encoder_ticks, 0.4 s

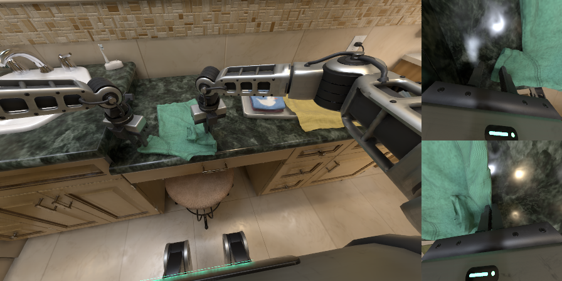R joints 85 18 -99 79 -98 75 51, 511 -56 22, 11 1 -99, 20 -98 1, 4. L joints 95 41 -113 93 -89 66 32, 485 199 20, 6 -2 -100, -35 -94 0, 34. Torso joints 316. Base. Head -8 50. Camera 116 -11 429, 64 -9 -77, -14 -99 0
3020,2256,917,2950,938,2902,2629,4,3129,2512,758,3111,1031,2804,2410,34,316,0,0,2048,1957,2617

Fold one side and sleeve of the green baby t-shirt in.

3020,2256,917,2951,938,2902,2629,6,3147,2519,755,3117,1043,2812,2405,34,315,0,0,2048,1957,2619
